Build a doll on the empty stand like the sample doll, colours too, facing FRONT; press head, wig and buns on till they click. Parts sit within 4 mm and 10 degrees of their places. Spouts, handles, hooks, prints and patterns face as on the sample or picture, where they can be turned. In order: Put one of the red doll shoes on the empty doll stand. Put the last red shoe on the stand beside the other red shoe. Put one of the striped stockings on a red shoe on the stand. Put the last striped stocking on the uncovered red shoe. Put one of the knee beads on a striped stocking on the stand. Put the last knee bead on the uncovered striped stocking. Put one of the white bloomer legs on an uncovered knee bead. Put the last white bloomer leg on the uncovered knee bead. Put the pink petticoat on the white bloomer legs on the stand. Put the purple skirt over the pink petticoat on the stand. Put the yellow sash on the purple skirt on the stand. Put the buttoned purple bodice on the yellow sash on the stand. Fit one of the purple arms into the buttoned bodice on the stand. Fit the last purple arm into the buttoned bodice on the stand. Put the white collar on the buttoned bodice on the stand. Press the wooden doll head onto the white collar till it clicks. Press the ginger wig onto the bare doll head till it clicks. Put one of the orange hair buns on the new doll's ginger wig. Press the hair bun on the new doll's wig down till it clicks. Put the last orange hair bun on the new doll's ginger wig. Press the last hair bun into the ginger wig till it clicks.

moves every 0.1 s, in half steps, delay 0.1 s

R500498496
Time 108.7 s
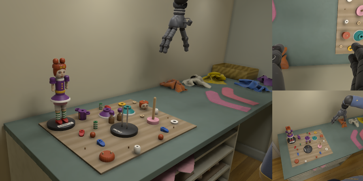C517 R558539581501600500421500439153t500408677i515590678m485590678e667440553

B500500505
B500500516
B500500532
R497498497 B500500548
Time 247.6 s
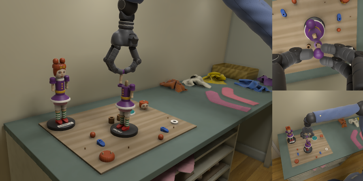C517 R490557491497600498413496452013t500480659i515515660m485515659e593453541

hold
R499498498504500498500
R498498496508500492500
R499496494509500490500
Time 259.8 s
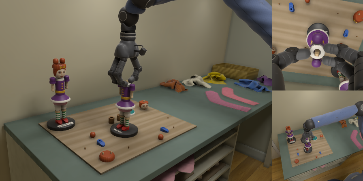C517 R495566485502600501434502425025t500473659i515521661m485521660e590452536

Rt500496500i500504500m500504500
Rt500495500i500507500m500508500
Rt500497500m500506500
Rt500499500
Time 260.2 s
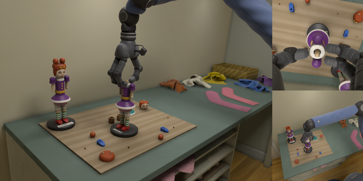C517 R496566485502600501434502425035t500469659i515526661m485526660e590452536

hold
hold
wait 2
R501472502500498500500
R505448511500494500500t500498500i500503500m500503500
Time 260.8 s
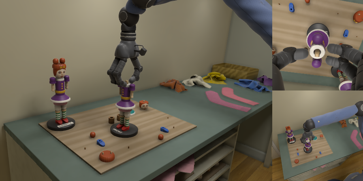C517 R496566485502600501434502425038t500469659i515529661m485529661e590452536

R518442540500488500500t500493504i500510506m500510506
R529454572500482500500t500492505e551474528
R536472593500478500500t500493505e559480540
R536486598500478500500e557488545
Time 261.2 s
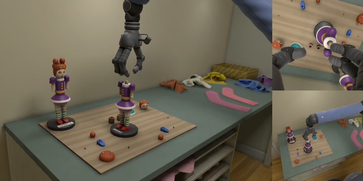C517 R499556496501600501442501418053t500462663i515537666m485537666e598447539

R536506598500478500500e548502551
R535522594500476500500e542508551
R535540590500480500500e534518553
R531552585503484501500t500499500e527530556
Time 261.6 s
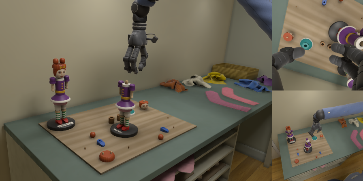C517 R507559517501600500457500410056t500460665i515538667m485539666e610445549

R530564579503486501500e517556573
R528572573500488500500e512564573
R526576569500488500500
R524578564500488500500e511562561
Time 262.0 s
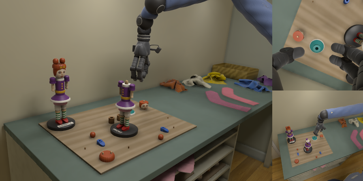C517 R513573534501600500466500406057t500459665i515539667m485539666e615454563

R525580561503488501500e509574566
R525580561503488501500
R521576554500490500500e511562550
R517566543500492500500e506570550
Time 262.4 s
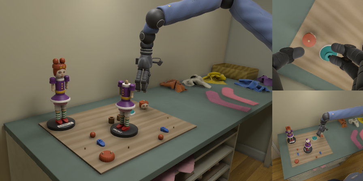C517 R518590547501600500474500403057t500459665i515539667m485539666e618467576

R512550527501492502500e504560540
R507534516501492502500
R504514505
R502504499502498499500
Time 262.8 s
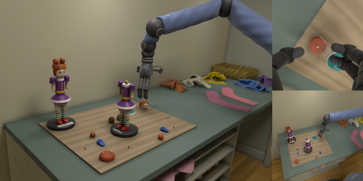C517 R519600553500600500480500402057t500459665i515539667m485539666e620477583

hold
hold
R501514497
R501530497
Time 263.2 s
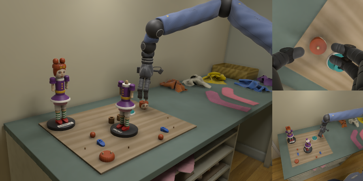C517 R519601553500600500480500402057t500459665i515539667m485539666e619478583

R501538497
R499530498t500503498i500496494m500496494
R501518497t500505495i500499499m500499499
R501506497t500505498i500498500m500497500
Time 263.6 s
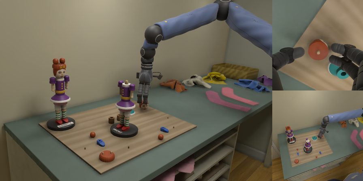C517 R519608553501600500480500402053t500461664i515536664m485536664e617482584

R501502497t500500499i500498497m500498497
R501502497t500502499i500499499m500499499
R501502497t500504500i500495498m500496498
R501502497t500500499i500500498m500500498
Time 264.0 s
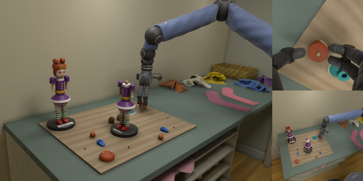C517 R520610553500600500480500402048t500464661i515535662m485535662e617483585

Rt500508497i500491497m500491497
Rt500498500i500502500m500501500
Rt500505496i500497498m500497498
Rt500508495i500495497m500494497
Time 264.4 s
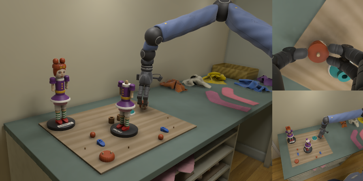C517 R520610553500600500480500402042t500467660i515531661m485532661e617483585

Rt500512493i500491495m500491495
Rt500509497
Rt500511496i500490496m500489496
Ri500490497
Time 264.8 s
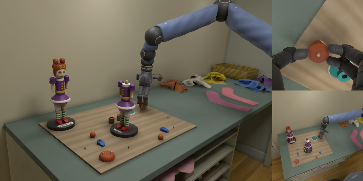C517 R520610553500600500480500402039t500469658i515530659m485531660e617483585

hold
hold
R501482497500504500500
R499464492500508500500e505486496
R491440475500516500500e498474486
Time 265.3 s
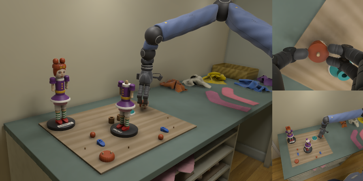C517 R520608553500600500478500402039t500469658i515530660m485530660e617483585

R484428454500524500500e488470477
R478420440500528500500e480468469
R472418431500528500500e474468466
R471416428500528500500e470468461
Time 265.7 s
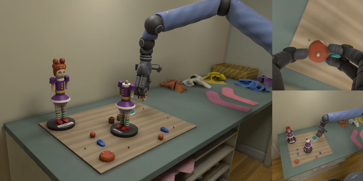C517 R516594544500600500462500407039t500469659i515530660m485530660e616476580

R472418425499530498500e467468460
R472420425499530498500e467464454
R470420421500530500500e470442437
R469424420500530500500e472442431
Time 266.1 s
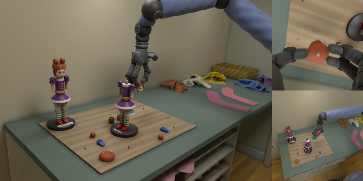C517 R510577529500600500443500418039t500469659i515530660m485530660e610468571

R469422420500532500500e470454437
R469428420500536500500e471452430
R468430418498538501500e471454428
R467430414498538501500e469464430
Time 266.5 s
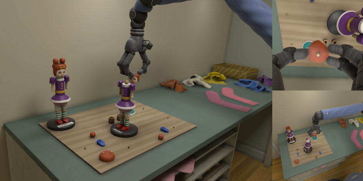C517 R503562513500600501425501434039t500469659i515530660m485530660e604456556

R468434416500536500500e471460423
R470444421500530500500e472464427
R474454431500526500500e472480442
R482474449498526501500e475498467
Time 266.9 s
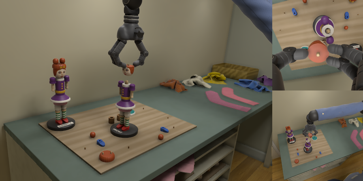C517 R496550496501600500411501454039t500469659i515530660m485530660e599446540

R487492466498526501500e483500477
R495500483498516501500e490500487
R499498492500506500500
hold
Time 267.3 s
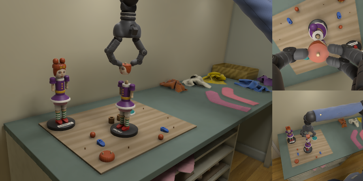C517 R494548490501600500405501467039t500469659i515530660m485530660e596445534

hold
R508506483
R514514472502500499500
R514518472
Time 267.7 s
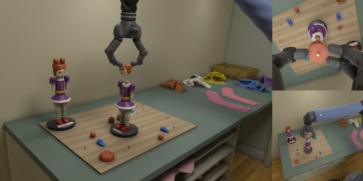C517 R495549489501600500405501468039t500469659i515530660m485530660e596445534

R510516478501502497500
hold
R502502495
hold
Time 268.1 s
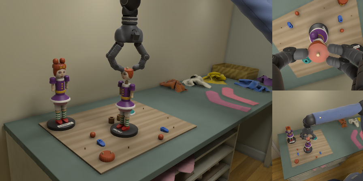C517 R496552485502600501405502469039t500469659i515530660m485530660e594446534

hold
R501500497
R501504497
R501508497
R501508497
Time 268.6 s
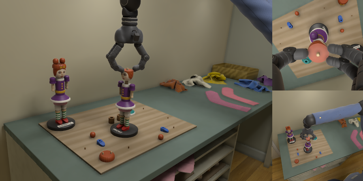C517 R496553485502600501405502469039t500469659i515530660m485530660e594447534

hold
hold
hold
R501504497t500514494i500488495m500488496
R501510497t500515494
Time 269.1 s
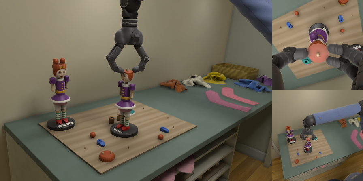C517 R496554485502600501405502469039t500469659i515530660m485530660e594447535

R501512497i500487495m500487496
R500512496t500512495i500490496m500490497
R501510497t500504499i500496499m500496499
R501508497t500499500i500501500m500501500
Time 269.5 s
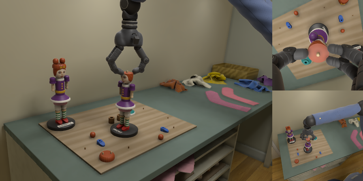C517 R496556485502600501405502469039t500469659i515530660m485530660e593448535

Rt500498500i500502500m500502500
Rt500496500i500504500m500504500
Rt500495501i500505502m500505502
Rt500494503i500506505m500506505
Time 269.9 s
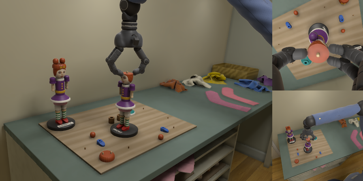C517 R496557486502600501405502469044t500466658i515532660m485533660e593449536

Rt500497503i500504504m500504504
Rt500499502m500502502
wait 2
R501488497501500502500
R501478497
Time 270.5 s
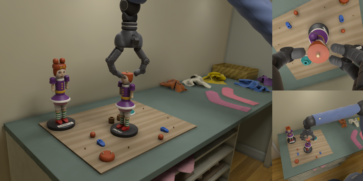C517 R496557485502600501405502469053t500462661i515537664m485537664e593449536

R503474497499500503500e511488500
R504478498
R504486498
R502494499501500502500
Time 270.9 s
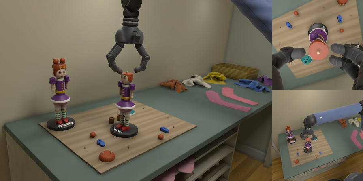C517 R497553486500600500405500468052t500462661i515537664m485537664e595446536

hold
Rt500509497i500492496m500491496
Rt500513497i500488496m500488496
Rm500489497
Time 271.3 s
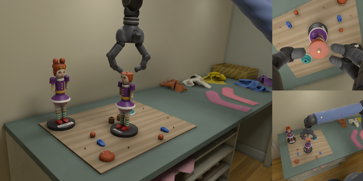C517 R497552486500600500405500468050t500464661i515536663m485536663e596446536

Rt500505499m500493499
Rt500504500i500495500m500494500
Rt500504499i500499499m500499499
Rt500510497i500495498m500496498
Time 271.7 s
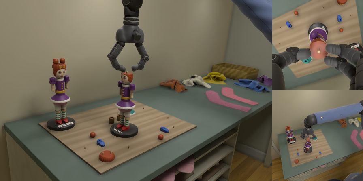C517 R497552486500600500405500468028t500475659i515525660m485524660e596446536

Rt500498499i500499499m500498499
Rt500503498i500493498m500493498
Rt500496502i500499501m500500501
R500502496t500503499i500498499m500498499
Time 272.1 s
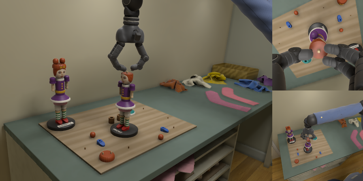C517 R497552486500600500405500468021t500478657i515522659m485521659e596446536

R500510496t500498502i500502502m500503502
R501514497t500498501m500502501
R501514497
R501514497
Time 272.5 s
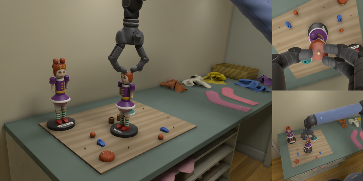C517 R497554486500600500405500468020t500478658i515521660m485521660e595447536

R501516497
R501520497
R501526497i500501501
R501528497t500499502m500501502
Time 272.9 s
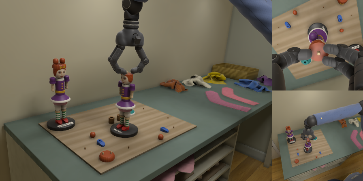C517 R497556486499600500405499469021t500477657i515521659m485521659e594448537

Ri500502503
Rt500501502i500500502m500500502
R502526499t500504500i500497500m500497500
Rt500508498i500495499m500495499
R502522499t500507498i500496499m500496499
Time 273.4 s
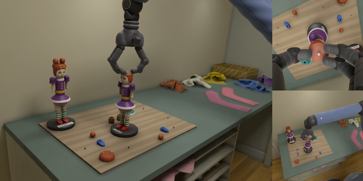C517 R496556485499600500405499469022t500477656i515521658m485521658e594449537

R502510499t500500501i500501501m500501501
R501498497t500491504i500508504m500508504
R503488497t500488505i500511505m500511505
R505480496t500488505i500512504m500511504e505490491
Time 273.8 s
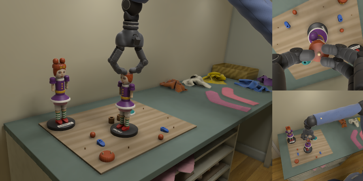C517 R496556486499600500405500468015t500481654i515518656m485518657e594449537

R503472497i500508502m500508502e506486489
R503474497t500498500i500502500m500502500
hold
R501496497t500501500
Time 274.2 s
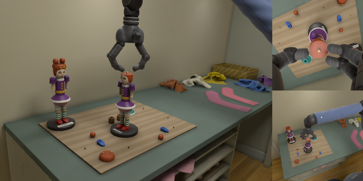C517 R497552486500600500405500468037t500470659i515529660m485529660e596446536

Ri500499500m500499500
hold
R502492490500496500500
R506482478500490500500
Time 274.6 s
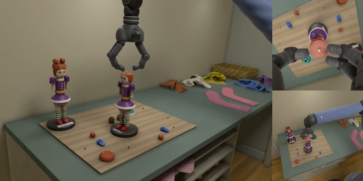C517 R497552486500600500405500468035t500471659i515528660m485528660e596446536

R508492453500486500500t500492501i500509503m500509503
R513520425500484500500t500489507i500512508m500512508
R514548408500482500500t500490506m500511507e463518475
R513560405500482500500i500505504e459522470
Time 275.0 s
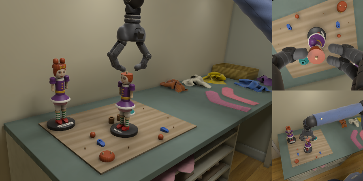C517 R498552477500600500408500460047t500465661i515534663m485534663e594445533

R505564406500480500500e450526465
R494568411500480500500e442534462
R480572415500480500500e437540456
R471574419498482501500e434544450
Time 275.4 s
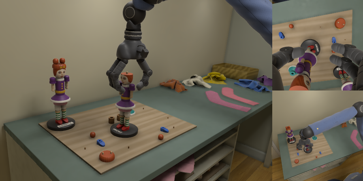C517 R499565458500600501415501448057t500460665i515539667m485540668e585450525

R463574425498484501500t500499501
R454574431498484501500
R452578436498482501500
R455584441501482502500e440556443
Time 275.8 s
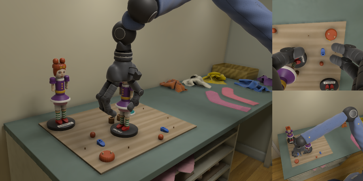C517 R491581443501600500422501437058t500459666i515539667m485540668e571459513

R465586454501486502500e449554453
R478584470499492503500e457554473
R488574488499496503500
R497554497
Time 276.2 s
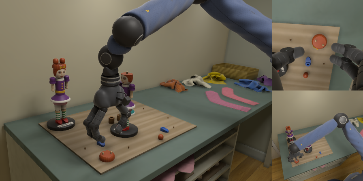C517 R484599433501600500429501430058t500459666i515539667m485540668e560470503

R500530500
hold
hold
hold
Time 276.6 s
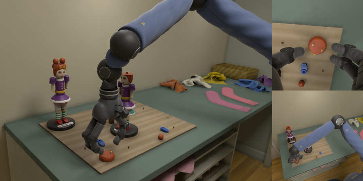C517 R483607433500600500429500429058t500459666i515539667m485540668e557475503

R502498499
hold
R503500501
hold
hold
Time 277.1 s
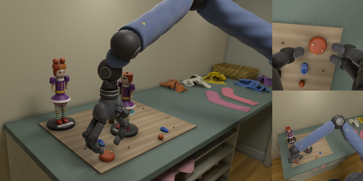C517 R483607433500600500429500429058t500459666i515539667m485540668e558475503

hold
R501516497
R501534497
R502544499e485528496
R502538499t500503497i500496494m500496494
